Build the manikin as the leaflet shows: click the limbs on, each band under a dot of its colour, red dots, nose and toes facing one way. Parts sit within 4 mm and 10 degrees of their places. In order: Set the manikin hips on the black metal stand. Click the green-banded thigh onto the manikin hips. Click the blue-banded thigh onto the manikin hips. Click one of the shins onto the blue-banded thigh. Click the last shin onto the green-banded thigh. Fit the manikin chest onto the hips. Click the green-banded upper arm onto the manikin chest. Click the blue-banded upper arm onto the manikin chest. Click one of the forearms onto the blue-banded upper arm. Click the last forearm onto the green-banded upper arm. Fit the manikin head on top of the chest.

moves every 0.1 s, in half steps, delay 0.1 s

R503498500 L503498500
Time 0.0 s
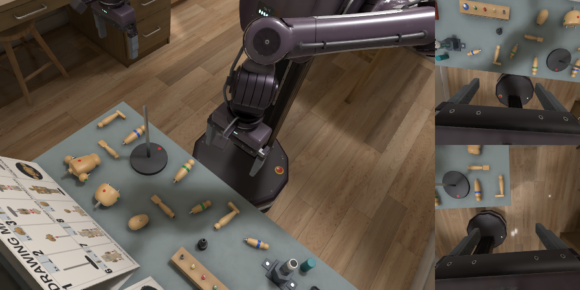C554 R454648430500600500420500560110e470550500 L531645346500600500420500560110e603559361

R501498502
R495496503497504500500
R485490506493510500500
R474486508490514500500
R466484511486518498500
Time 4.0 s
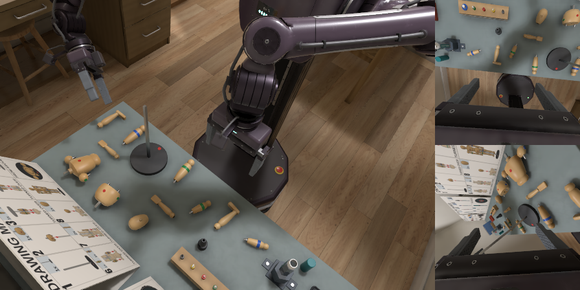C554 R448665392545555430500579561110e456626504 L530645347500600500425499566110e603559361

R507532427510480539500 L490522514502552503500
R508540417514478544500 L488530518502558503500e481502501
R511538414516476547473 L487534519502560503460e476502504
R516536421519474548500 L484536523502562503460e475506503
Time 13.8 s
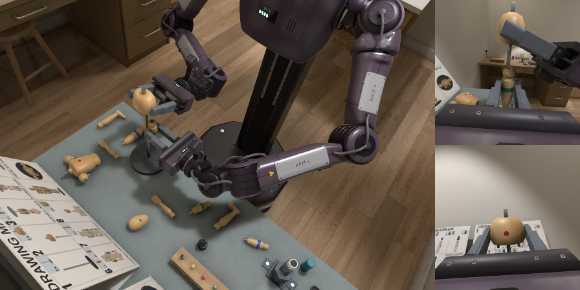C554 R477641375440463429424500565063e491667492 L482665376423500563563501577024e607644362

R502510503
R501510502
R501508502
R501508502
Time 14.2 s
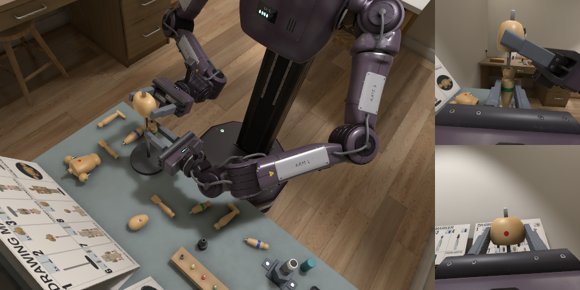C554 R477644375440463429424500565063e491667492 L482665376423500563563501577024e607644362

R501508502
R501508502
R501508502
R502506503
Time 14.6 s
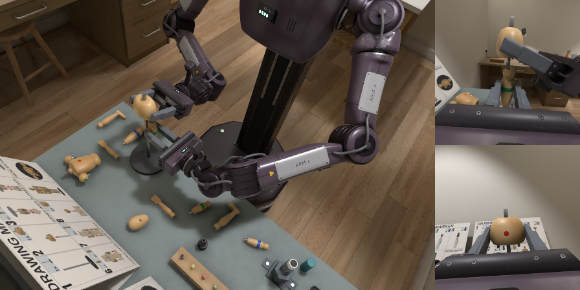C554 R477646375440463429424500565063e492667492 L482665376423500563563501577024e607644362

R502504503
hold
hold
L498496501
L496494501
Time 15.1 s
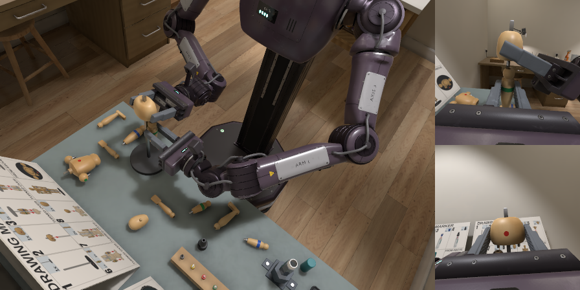C554 R477647375440463429424500565063e492668492 L482665376423500563563501577024e606644362

L498492501
L501492502
L501490502
L501488502
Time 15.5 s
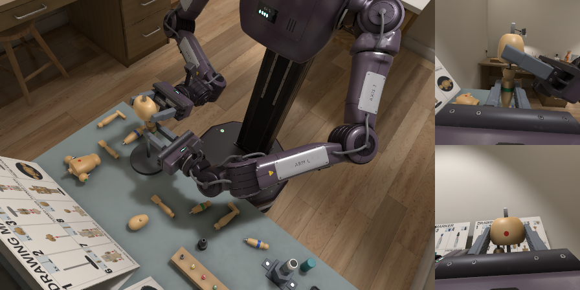C554 R477647375440463429424500565063e492668492 L481663375423500563563501577024e606644362

L501486502
R501504502 L501486502
R501506502 L502486503
R501510502 L502484503
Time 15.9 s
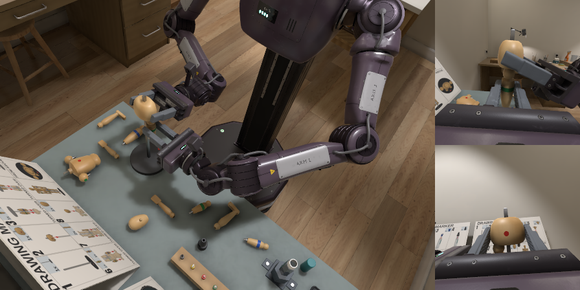C554 R477647375440463429424500565063e492668492 L481661375423501563563500577024e607643362

R501512502 L501482504
R502516503 L500480503
hold
L500480503
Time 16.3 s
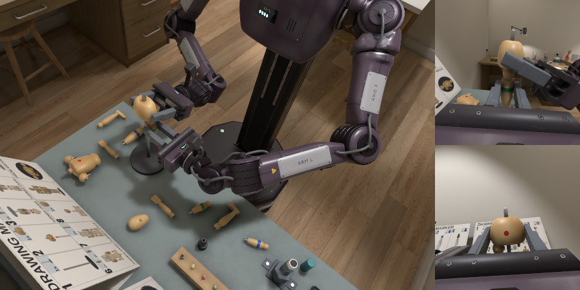C554 R477647375440462430424501565063e493668492 L481661375423502563563500577024e607643361

hold
hold
R502514503 L501488504
R504510502 L501492504
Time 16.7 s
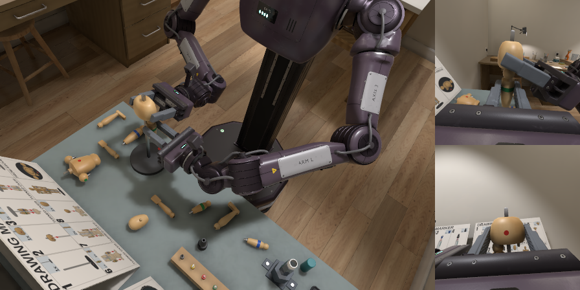C554 R477646375440461430424501565063e493668492 L481660375423502563563500577024e607643361

R504506502 L501498504
R504504502504500499516 L501502504502500503540
L501504504501500502540
L501506504502500499540
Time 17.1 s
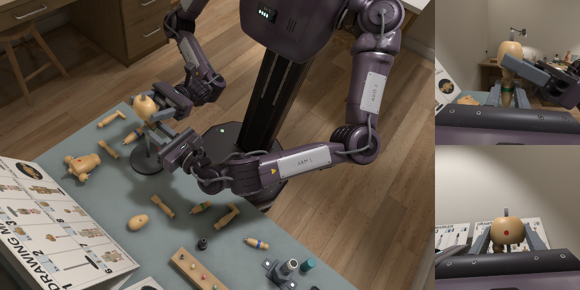C554 R477646375440462430424500565063e492668492 L481660375423500564564501577024e607643362

L501506504502500499540
L502512503500500497539
hold
hold
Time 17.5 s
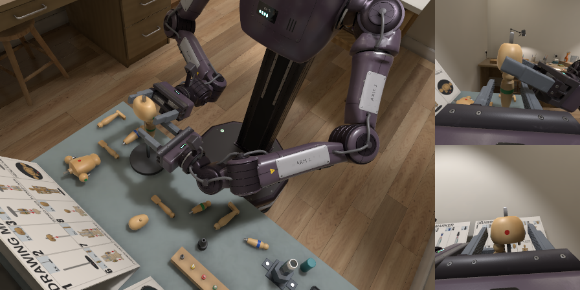C554 R478647375440463429424499565079e493668492 L481660375423500564564500577064e606643362

L504502502
R503494505
R513480515
R522468528501498502500e506502525 L504500499
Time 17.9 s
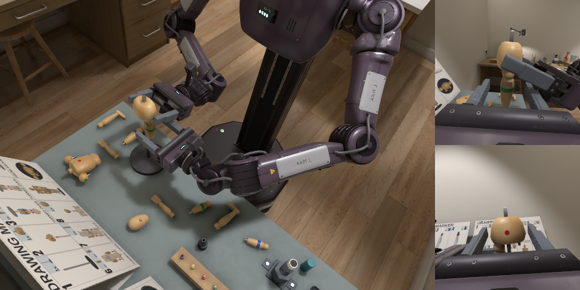C554 R478646376440463429424499565079e492668493 L481661375423500564564500577068e607643362

R524472537505486511500e480484555 L521500488
R519484538509472520500 L533494477
R508500533512462528500 L522470482501502502500
R499518527516454533465 L503446493500504503500
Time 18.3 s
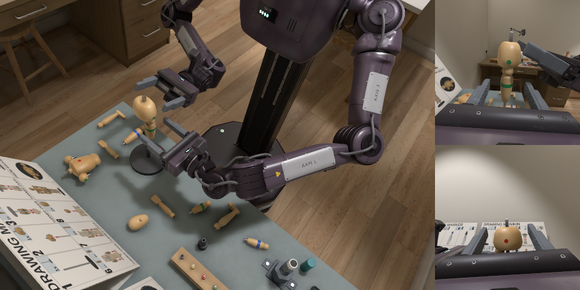C554 R483641383455462419416488553079e482658509 L486660372423500564564500577068e610642360

R493530525517452535500 L489436508500506500500
R493536525518454536500 L482440520500508497500e478474486
R492542523519454538500 L475464530499506498500
R488546521519456538500 L470486533
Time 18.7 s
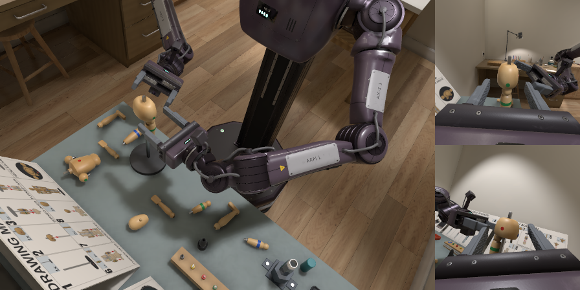C554 R481649388496467406411459518069e467636521 L482647374426500567567500574068e606637358

R485548517520458540500 L472498529
R485548513523460540500 L479500522501500502460
R484546511524464542500 L492500513500500500460
R485544510524466544500 L501498504500500500460
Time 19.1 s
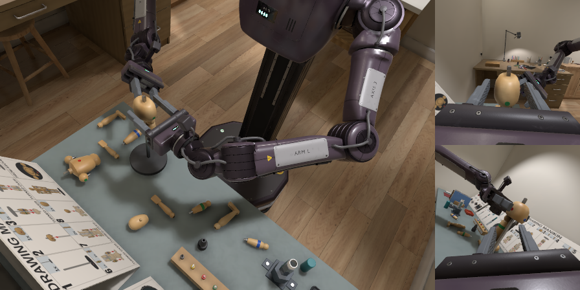C554 R477660392533488407427434483044e461624522 L476647380427500568568500573068e602638360

R489540508525466546500
R489536505525468546500 L504498499500500500460
R489534505525470546500 L504498502500500500460
R490532507528470547500 L504498502500500500490
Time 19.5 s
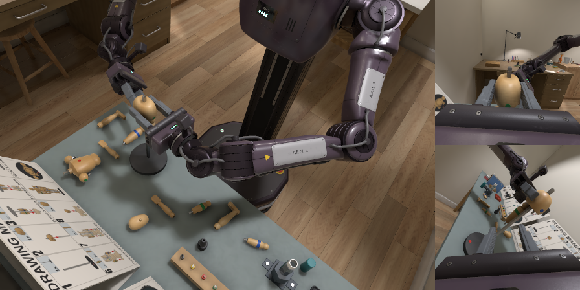C554 R474669393554519418461420455044e458618518 L476647380427500568568500573047e602638360

R490528510528470547500 L504498502500500500490
R490526510526468548500 L504498502500500500490
R491526508528468547500
R490524510528468547500e480478426
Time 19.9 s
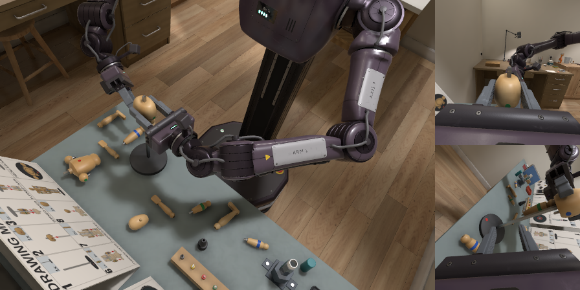C554 R470675395558554439503424436044e453615507 L476647380426500568568500574047e602639360

R488522511526468545500e483472424
R490520510526468545500
R490522510526468545500
R490522510525470543500
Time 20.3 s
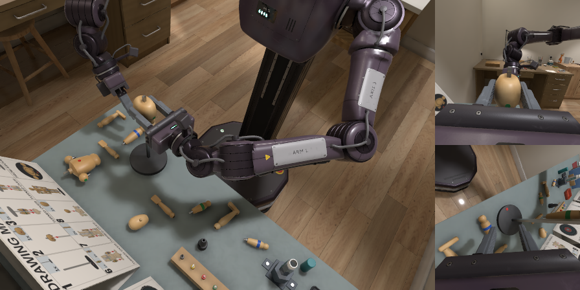C554 R467680397546582465543445428044e451609491 L476647380426500568568500574047e602638360

R491520508522472538500
R493518507520476532500e502470430
R496520505517480527500e505460438
R498524504513484522500e507474447
